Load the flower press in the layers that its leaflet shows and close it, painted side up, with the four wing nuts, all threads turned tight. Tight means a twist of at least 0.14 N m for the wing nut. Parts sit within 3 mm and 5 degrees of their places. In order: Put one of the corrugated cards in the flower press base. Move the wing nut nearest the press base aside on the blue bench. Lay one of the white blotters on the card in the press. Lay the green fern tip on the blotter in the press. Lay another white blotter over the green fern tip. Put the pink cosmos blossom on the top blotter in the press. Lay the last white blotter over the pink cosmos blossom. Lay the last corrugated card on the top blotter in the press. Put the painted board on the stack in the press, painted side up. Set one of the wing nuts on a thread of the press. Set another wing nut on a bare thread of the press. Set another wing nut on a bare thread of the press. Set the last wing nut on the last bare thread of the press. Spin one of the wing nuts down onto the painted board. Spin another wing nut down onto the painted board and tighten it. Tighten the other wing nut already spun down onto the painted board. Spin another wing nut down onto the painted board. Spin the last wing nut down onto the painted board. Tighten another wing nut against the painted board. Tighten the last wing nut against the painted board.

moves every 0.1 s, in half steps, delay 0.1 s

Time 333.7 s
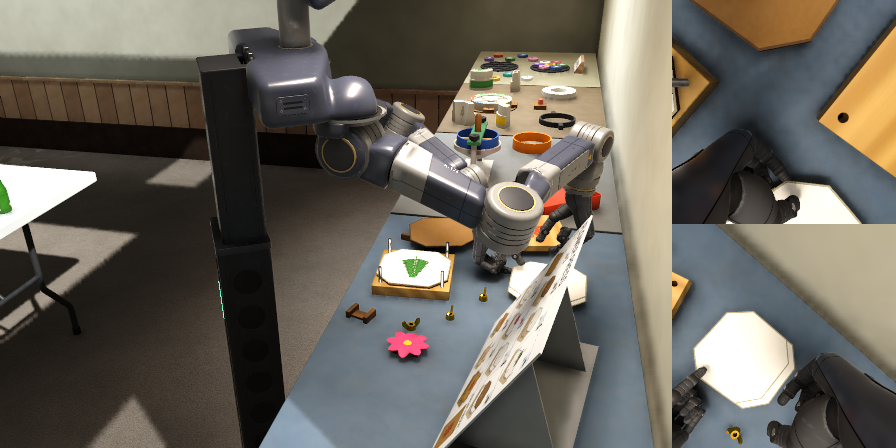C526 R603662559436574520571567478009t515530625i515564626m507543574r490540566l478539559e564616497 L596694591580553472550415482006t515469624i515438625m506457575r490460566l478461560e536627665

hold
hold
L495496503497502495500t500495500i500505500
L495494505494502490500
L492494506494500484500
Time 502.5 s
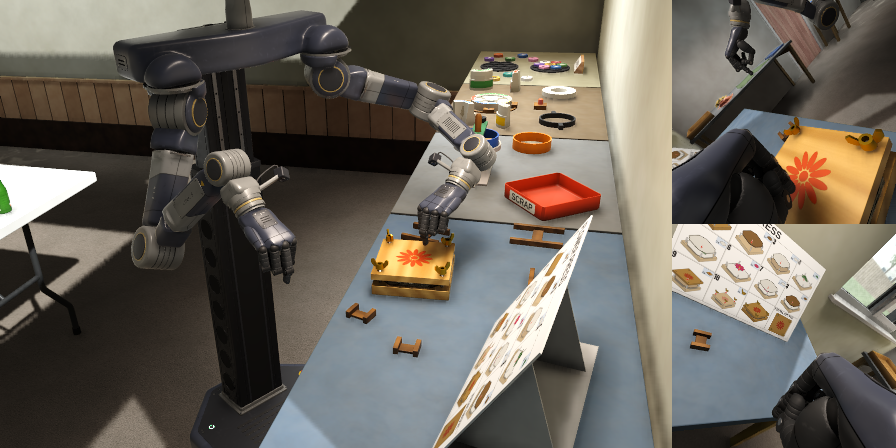C526 R470656526509599489566486426000t521544580i517547624m506544575r490540566l478539560e395662572 L545677594482597484572524565000t521456580i517452624m506456574r490460567l478461560e557621690

R562514584495460490500 L499518502
R562514584495460490500 L499504502
R561514583495462490500
R561514583496462492500
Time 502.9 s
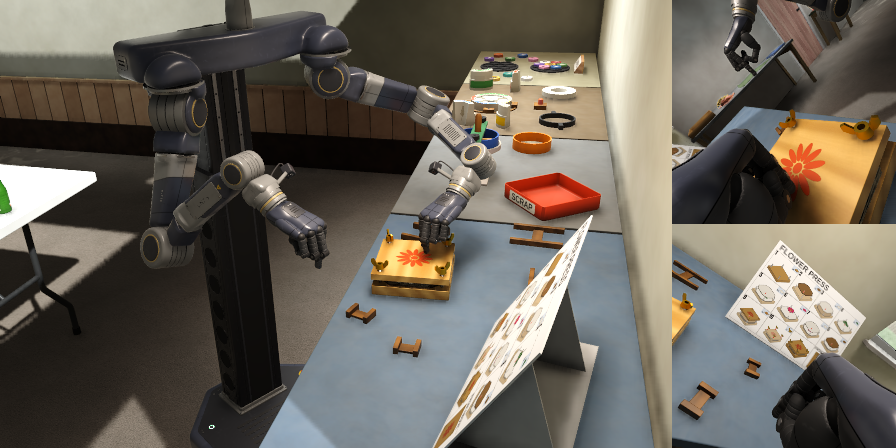C526 R485659544519598489584478450000t521544580i517547624m506544575r490540566l478539560e398666581 L545681594482597483572525565000t521456580i517452624m506456574r490460567l478461560e556624689

R561514583498460490500e507504519
R561514583499460489500e504502511
R560516580499462489500e507500501
R560518580498462490500e509498489
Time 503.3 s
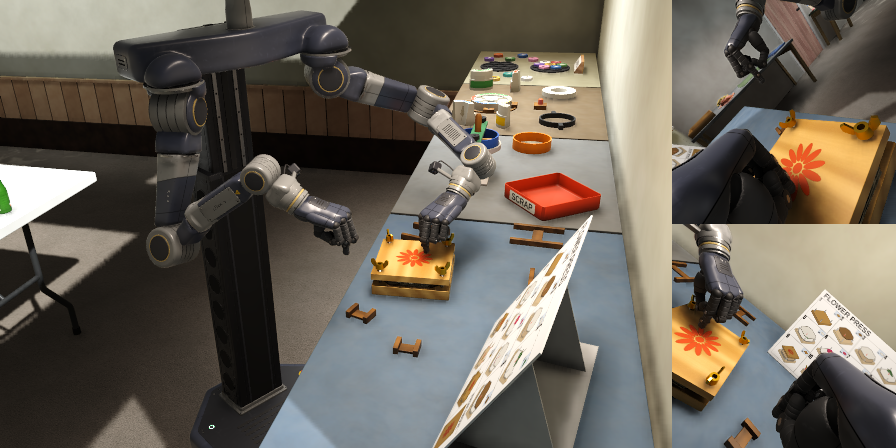C526 R499662562528596494593472477000t521544580i517547624m506544575r490540566l478539560e400667586 L545681594482597483572524565000t521456580i517452624m506456574r490460567l478461560e556624689

R557520578499462489500e508496481
R548524567501468490500
R529528540500480494500
R511526518500492497500
